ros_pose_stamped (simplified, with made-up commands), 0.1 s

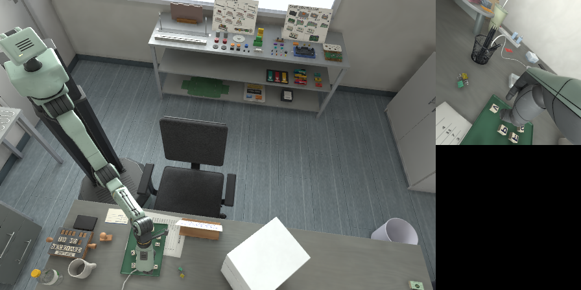R 843 17 83, -2 0 -100, 82 -58 -1, 13, tips 19 34 149, 20 79 150, 8 52 90, -13 49 80. Base. Camera 1165 103 1500, -43 35 -84, 57 82 5
pose: {position: {x: 0.8429, y: 0.0168, z: 0.0835}, orientation: {x: -0.888, y: -0.460, z: 0.008, w: 0.002}}
gripper: {position: 0.0133}
thumb: {thumb_x: 0.0194, thumb_y: 0.0335, thumb_z: 0.1486}
index: {index_x: 0.0203, index_y: 0.0793, index_z: 0.1498}
middle: {middle_x: 0.0083, middle_y: 0.0525, middle_z: 0.0896}
ring: {ring_x: -0.0133, ring_y: 0.0487, ring_z: 0.0798}
base: {forward: 0.0000, left: 0.0000, turn_left: 0.000}

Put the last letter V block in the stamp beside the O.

pose: {position: {x: 0.8502, y: 0.0201, z: 0.0733}, orientation: {x: -0.888, y: -0.460, z: 0.001, w: -0.001}}
gripper: {position: 0.0139}
thumb: {thumb_x: 0.0197, thumb_y: 0.0339, thumb_z: 0.1486}
index: {index_x: 0.0200, index_y: 0.0799, index_z: 0.1497}
middle: {middle_x: 0.0083, middle_y: 0.0524, middle_z: 0.0897}
ring: {ring_x: -0.0132, ring_y: 0.0487, ring_z: 0.0799}
